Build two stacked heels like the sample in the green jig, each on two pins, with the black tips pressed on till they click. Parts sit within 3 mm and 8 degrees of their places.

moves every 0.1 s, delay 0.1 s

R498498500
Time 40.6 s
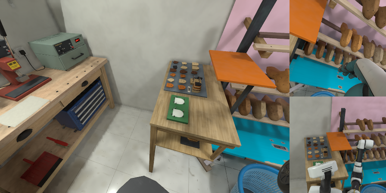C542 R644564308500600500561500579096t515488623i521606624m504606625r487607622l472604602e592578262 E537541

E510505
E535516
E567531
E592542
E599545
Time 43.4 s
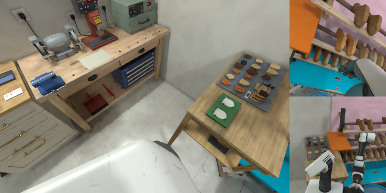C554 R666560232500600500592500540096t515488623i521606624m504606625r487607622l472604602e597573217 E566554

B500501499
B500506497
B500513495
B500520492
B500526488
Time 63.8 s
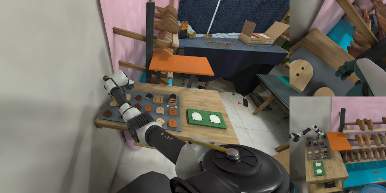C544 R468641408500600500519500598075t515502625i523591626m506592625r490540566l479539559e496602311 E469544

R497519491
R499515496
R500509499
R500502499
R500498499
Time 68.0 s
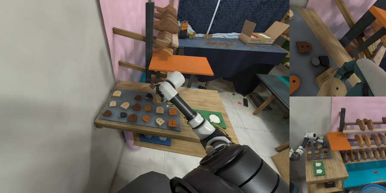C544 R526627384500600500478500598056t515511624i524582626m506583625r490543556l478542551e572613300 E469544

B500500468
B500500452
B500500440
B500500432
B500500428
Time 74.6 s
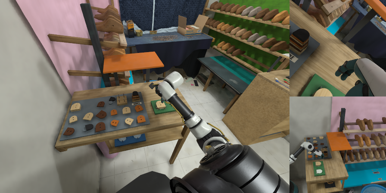C544 R525628386500600500478500598074t515502625i524591625m506591625r490540566l479539560e568614301 E469544

B500500552
B500500562
B500500570
B500500575
B500500578
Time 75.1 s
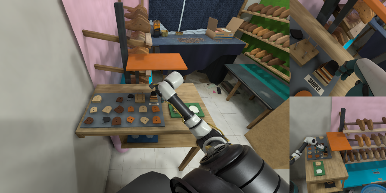C544 R525629386500600500478500598074t515502625i524591625m506591625r490540566l479539560e568614300 E469544

B500500577
B500500574
B500500569
B500500560
B500500549
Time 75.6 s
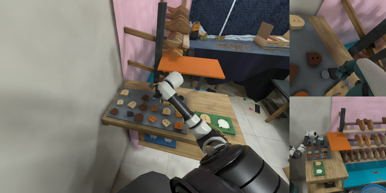C544 R525629386500600500478500598074t515502625i524591625m506591625r490540566l479539560e568614300 E469544

B500500538
B500500525
hold
hold
hold
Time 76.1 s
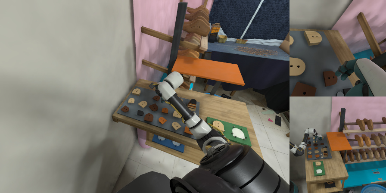C544 R526629386500600500478500598074t515502625i524591625m506591625r490540566l479539560e569614300 E469544

R492498505500503501500 B500500500
R484498513500507503500
R473499523499511506500
R467499529499514507500
R462499532500516508500
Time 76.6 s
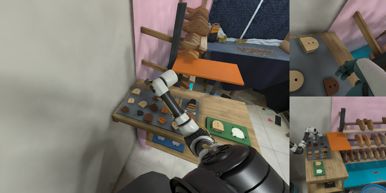C544 R516629395493600499492500600074t515502625i524591625m506591625r490540566l479539560e549618306 E469544

R461498533500517508500
R460498534501517508500
R460498534502517508500
R460499533503518508500
R462499532503517508500
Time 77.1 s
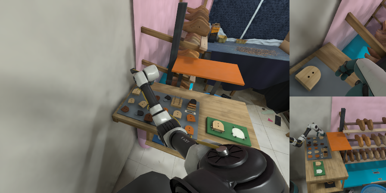C544 R497629413479598504522501598074t515502625i524591625m506592625r490540566l479539560e522611314 E469544

R466505528503515507500
R474513522503512505500
R485519512502507503500
R495518504
R500511499
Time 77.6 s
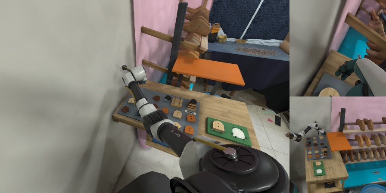C544 R486635423473596510537500593074t515502625i524591625m506592625r490540566l479539560e512603318 E469544

hold
hold
R500498499
hold
R500502499
R500510499
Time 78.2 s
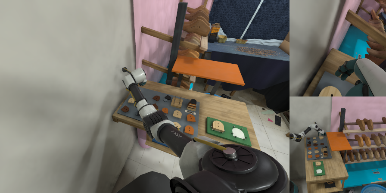C544 R486637423473596511537500593074t515502625i524591625m506592625r490540566l479539560e512604317 E469544

R500517498500501500500
R500519498
R500517498
R500515498
R499510498
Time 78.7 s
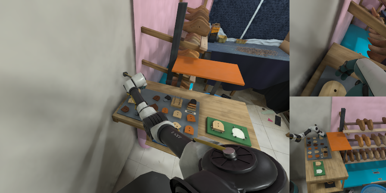C544 R486647423473596511538500592074t515502625i524591625m506592625r490540566l479539560e511605316 E469544

hold
hold
hold
Rt500511500i500487500m500488500
R500498499
Rt500510500i500489500m500489500
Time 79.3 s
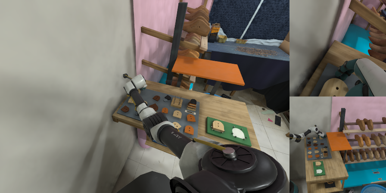C544 R485648423473596511538500592062t515508625i524584625m506585625r490540566l479539560e511605316 E469544

Rt500499500i499500500m501500500
Rt500504500i499499500m500499500r500500499l500500499
R500498498t501509500i499497500m500497500r500500497l501500498
Rt501512499i500495500m500495499l501500497
Rr500500497
Rt500511499i500493499m500494499r500500497l501500497
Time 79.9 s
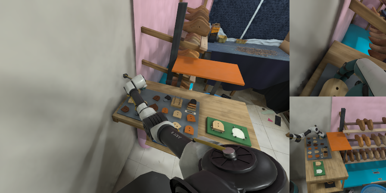C544 R486648423473596511538500592057t515510625i524582626m506582625r490540563l479539557e511605316 E469544

Rt500511499m500493499r500500497
Rr500500497l500500498
Rt501512499m500494499r500500497l500500498
hold
Rr499501498l500501498
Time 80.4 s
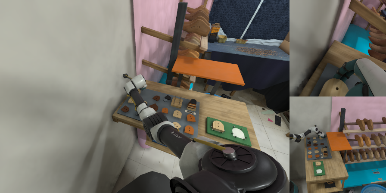C544 R486648423473596511538500592056t515510624i524581625m506581625r490541558l479540552e511605316 E469544

hold
hold
R499498498r500501499l500501499
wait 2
R500486498r500501499l500501499
R500473498
R500458498
R503453496500498500500
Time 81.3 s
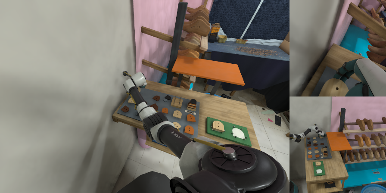C544 R486640422473596511538500592056t515510624i524581625m506581625r490542556l478542551e511605317 E469544

R516458490500490500500
R530471482500482500500
R542486476500475500500
R546493473500472500500
R547497471499471500500
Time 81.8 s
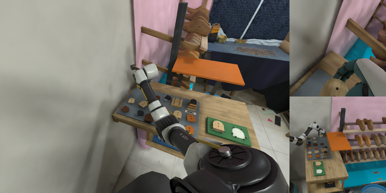C544 R500627414471596503508499600056t515510624i524581625m506581625r490542556l478542551e532611315 E469544

R545498471499471500500
R540498474500473500500
R534498477500477500500
R525498483499483501500
R517498488499488501500
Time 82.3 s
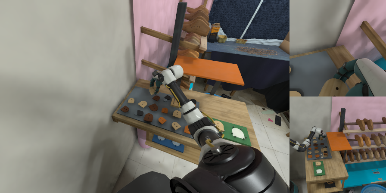C544 R518627402473596491467500594056t515510624i524581625m506581625r490542556l478542551e565607311 E469544

R509498494
R503498497
hold
hold
hold
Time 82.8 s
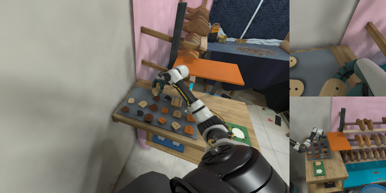C544 R521627400473596489462500592056t515510624i524581625m506581625r490542556l478542551e569605310 E469544

hold
R500499500
hold
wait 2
R500498498 B500500498
B500500490
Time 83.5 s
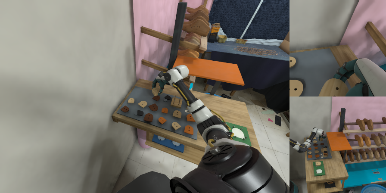C544 R521627400473596489462500592056t515510624i524581625m506581625r490542556l478542551e569605310 E469544

B500500478
B500500466
B500500456
B500500446
B500500437
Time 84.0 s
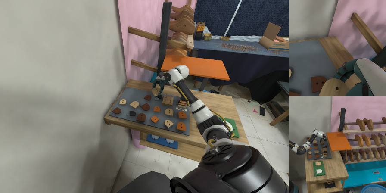C544 R521627400473596489462500592056t515510624i524581625m506581625r490542556l478542551e570605310 E469544

B500500429
B500500425
B500500421
B500500418
B500500419
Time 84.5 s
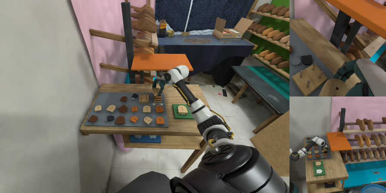C544 R521627400473595489462500592056t515510624i524581625m506581625r490542556l478542551e569605310 E469544

B500500420
B500500425
R499498499 B500500430
B500500436
B500500446
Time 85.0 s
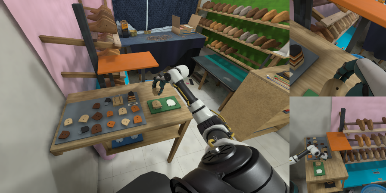C544 R521627400473595489462500592056t515510624i524581625m506581625r490542556l478542551e569605311 E469544

B500500455
B500500467
B500500479
B500500490
hold
